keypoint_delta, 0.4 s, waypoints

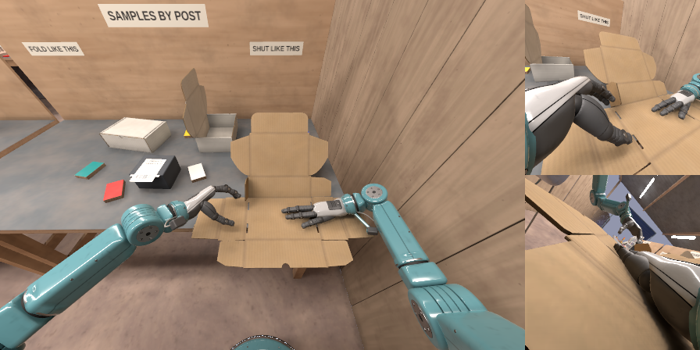R 156 548 310, -45 89 0, -89 -45 0, 30, tips 56 104 74, 27 144 97, 4 153 102. L -87 436 299, 78 63 3, -10 17 -98, 72, tips 15 -3 125, 21 -89 126, 4 -92 125. Base. Head 0 45. Camera 1273, 0 71 71, 100 0 0

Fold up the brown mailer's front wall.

R497510499497496499522512499t499499502i500493506m500489511 L527476442459546523488508516t500501499i500497499m500501500
